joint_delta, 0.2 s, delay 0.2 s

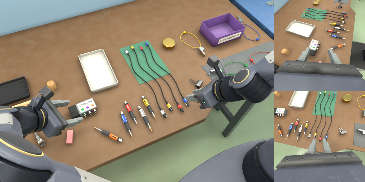R joints 1 23 32 144 70 -37 114, 364 -89 122, 55 14 -82, 19 -98 -3, 22. L joints 31 34 4 93 31 55 49, 502 277 118, 24 -67 -70, -97 -20 -14, 63. Torso joints 488. Camera 91 292 761, 49 -29 -82, -50 -87 2

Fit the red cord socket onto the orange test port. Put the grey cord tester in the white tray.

R387731467497404210798500 L424659466274393648576500
